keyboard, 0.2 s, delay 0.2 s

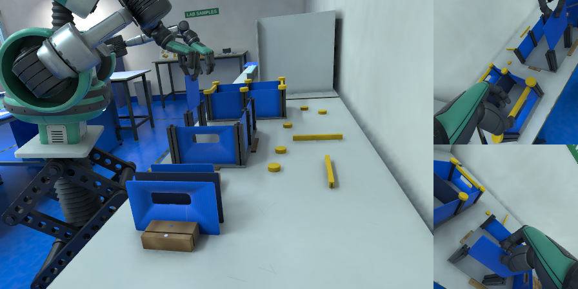R -104 151 1106, 8 99 -12, 98 -10 -16, 0, tips 15 39 125, 24 53 126, 6 52 126, -10 43 56, -22 42 51. L -73 176 1431, 0 100 -1, -81 0 59, 26, tips 15 -26 124, 23 -67 126, 6 -67 125, -10 -40 66, -21 -39 59. Base. Camera 1184, -4 35 93, 100 10 0

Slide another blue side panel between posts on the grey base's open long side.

R> a1 f3 s4 i1
